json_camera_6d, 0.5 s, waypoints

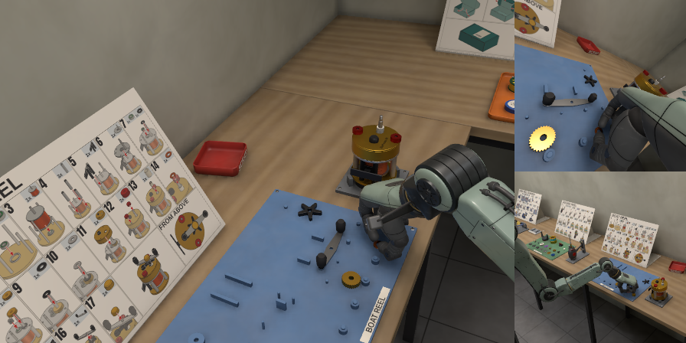R 213 127 871, 8 80 60, -27 -56 78, 3, tips 22 38 129, 25 68 131, 8 53 78, -13 50 69. Base. Camera 635, -8 -80 -60
{"arm": {"position": [0.213, 0.127, 0.871], "rotation": [-0.960, 0.221, -0.174, -0.271, -0.560, 0.783], "gripper": 0.003, "thumb": [0.022, 0.038, 0.129], "index": [0.025, 0.068, 0.131], "middle": [0.008, 0.053, 0.078], "ring": [-0.013, 0.050, 0.069]}, "base": [0.000, 0.000, 0.000]}

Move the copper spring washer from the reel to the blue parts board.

{"arm": {"position": [0.213, 0.126, 0.871], "rotation": [-0.960, 0.221, -0.174, -0.271, -0.560, 0.783], "gripper": 0.008, "thumb": [0.022, 0.034, 0.129], "index": [0.024, 0.072, 0.131], "middle": [0.008, 0.053, 0.078], "ring": [-0.013, 0.050, 0.070]}, "base": [0.000, 0.000, 0.000]}
